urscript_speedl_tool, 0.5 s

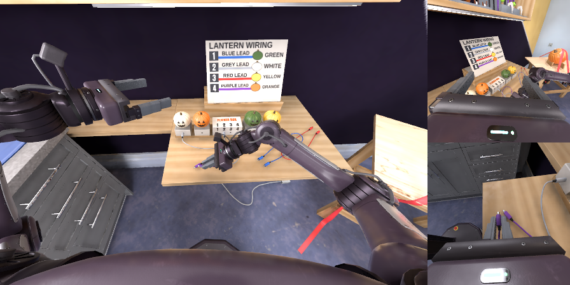R -35 513 315, -74 67 -2, -2 0 100, 11. L -152 190 326, 70 19 69, 70 3 -72, 110. Base. Camera 568, 0 76 65, 100 0 0

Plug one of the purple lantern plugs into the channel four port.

speedl(in_tool([-0.021, 0.056, -0.073, -0.50, 0.00, 0.44]), a=5) # right
rq_move(254) # right
speedl(in_tool([0.000, 0.001, 0.000, 0.00, 0.00, 0.00]), a=5) # left
rq_move(0) # left
set_base([0.000, 0.000, 0.000])
